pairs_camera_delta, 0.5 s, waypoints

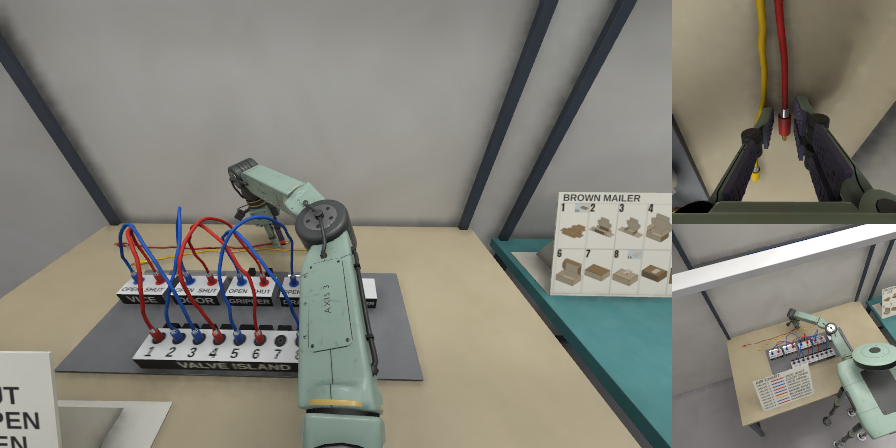R -200 54 788, 20 79 58, -12 -57 82, 23. Base. Camera 516, 0 -82 -57

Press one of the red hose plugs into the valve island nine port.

position x=+0 y=+2 z=+1 grip=-23 | base forward=+0 left=+0 turn_left=+0.0
